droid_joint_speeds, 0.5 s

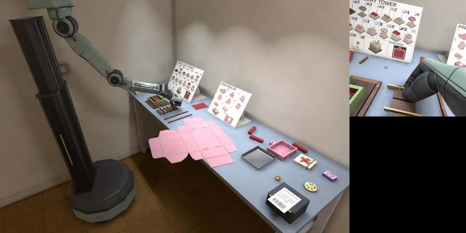R joints 1 28 47 38 -47 -25, 719 125 32, -9 40 -91, 98 21 0, 0, tips 20 46 149, 22 65 151, 8 52 89, -13 48 79. Torso joints 784. Base. Camera 507 -1412 824, 12 86 -50, 99 -16 -5

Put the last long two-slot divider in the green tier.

[0.00, -0.04, 0.19, -0.08, -0.11, 0.12, 1.00, 0.001, -0.001, 0.000, -0.001, -0.004, 0.000, 0.000, 0.000, -0.013, 0.000, 0.002, -0.010, 0.000, 0.000, 0.000, 0.000]
